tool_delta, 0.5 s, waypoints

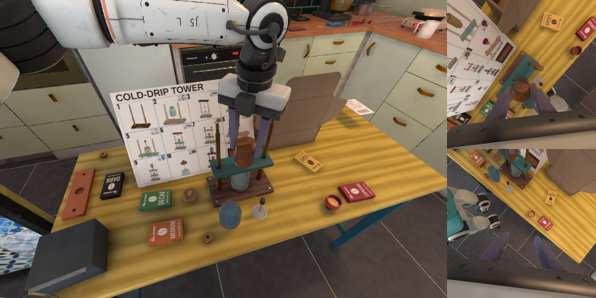R 371 228 142, -15 98 14, 68 0 73, 71. L 55 320 315, 0 100 0, 88 0 -48, 54. Base. Head 8 46. Camera 522, 0 72 69, 100 0 0

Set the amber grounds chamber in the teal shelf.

R500500500 L511488502500501500496 B500500500 E500500
